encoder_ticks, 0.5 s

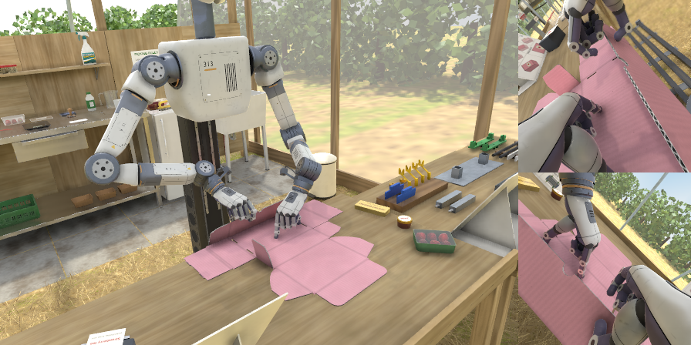R joints 11 43 -82 119 -36 -60 82, 319 -76 59, 25 9 -97, 91 32 26, 23, tips 17 21 106, 16 74 108, 6 43 74, -10 40 66, -22 39 60. L joints 5 20 -33 94 49 -64 -56, 386 56 12, 0 0 -100, -14 99 0, 73, tips 16 13 121, 15 -105 124, 7 -43 74, -10 -40 66, -21 -39 59. Torso joints 861. Base. Camera 1260 -652 669, -77 53 -36, 59 81 -7
2178,2542,1113,3405,1640,1369,2977,23,17,21,106,16,74,108,6,43,74,-10,40,66,-22,39,60,2105,2271,1668,3119,2607,1315,1405,73,16,13,121,15,-105,124,7,-43,74,-10,-40,66,-21,-39,59,861,0,0,2048

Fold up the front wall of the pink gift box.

2104,2654,1089,3449,1517,1391,3076,24,16,20,107,16,75,108,6,43,75,-10,40,66,-21,39,60,2105,2270,1666,3100,2620,1322,1385,57,12,8,122,18,-106,123,7,-43,74,-10,-40,67,-20,-39,59,860,0,0,2048
